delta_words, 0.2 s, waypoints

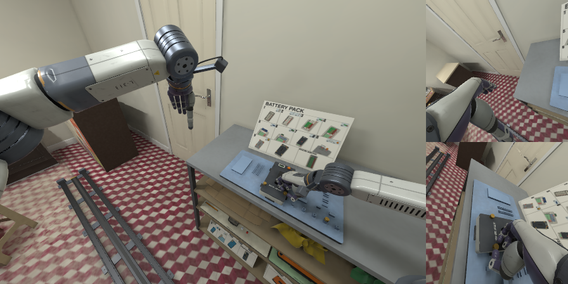R 300 517 353, 1 100 -2, -38 2 92, 8, tips 17 31 106, 18 63 108, 6 43 73, -10 41 66, -21 39 59. L -83 216 446, 0 100 0, 23 0 -97, 96, tips 15 12 123, 21 -106 124, 4 -106 125, -13 -107 122, -28 -104 102. Base. Camera 558, 0 58 81, 100 0 0

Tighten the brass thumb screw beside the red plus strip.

R left 1 up 1 away 2 ccw 19 tipleft 1 open 1t500500500i500500500m500500500r500500500l501500500 L right 0
